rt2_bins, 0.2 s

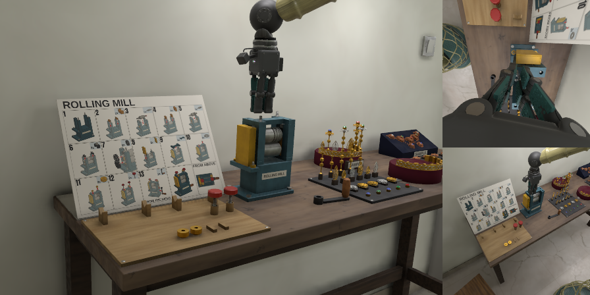R 740 -422 248, 0 0 -100, 67 -75 0, 11. Base. Camera 369 740 400, 37 -90 -22, -92 -39 4

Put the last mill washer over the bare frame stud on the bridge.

0 129 128 126 128 128 128 255 128 128 128
